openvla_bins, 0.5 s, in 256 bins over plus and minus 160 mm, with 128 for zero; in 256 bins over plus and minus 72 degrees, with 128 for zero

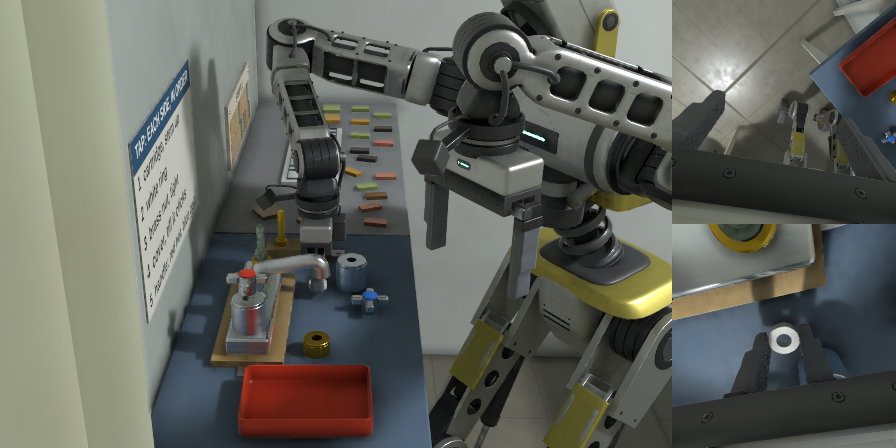R -30 89 1428, 0 90 44, 2 -44 90, 28. L 138 35 875, 0 90 43, -56 -36 75, 110. Base. Camera 728, 0 -90 -43

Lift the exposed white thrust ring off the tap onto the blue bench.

128 137 132 128 128 128 48 128 128 128 128 128 128 255 128 128 128
